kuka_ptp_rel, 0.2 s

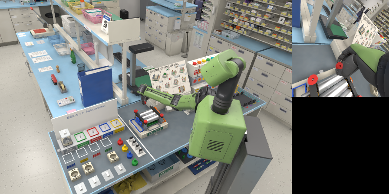R joints 25 42 57 -78 74, 467 -627 188, -2 -3 -100, -3 -100 3, 20, tips 14 28 124, 24 63 126, 6 64 125, -10 43 56. Torso joints 934. Base. Camera 223 693 1209, 14 -80 -58, -98 -21 5

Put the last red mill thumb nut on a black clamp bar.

PTP_REL {A1 -0.19, A2 0.01, A3 0.62, A4 -0.54, A5 0.12}
GRIP(5.3)
SET_base({forward 13.1, left -0.5, turn_left -4.62})
